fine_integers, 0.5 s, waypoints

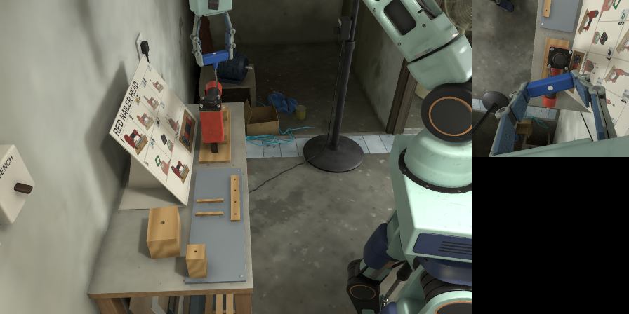R 559 -325 330, 1 -1 -100, 81 59 0, 75. Base. Camera 293 633 783, 17 -75 -64, -98 -19 -4
55930,-32456,33034,14225,27915,-26,7472,0,0,0

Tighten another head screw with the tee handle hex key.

55829,-32433,32939,12576,28780,-64,6504,-17,21,0
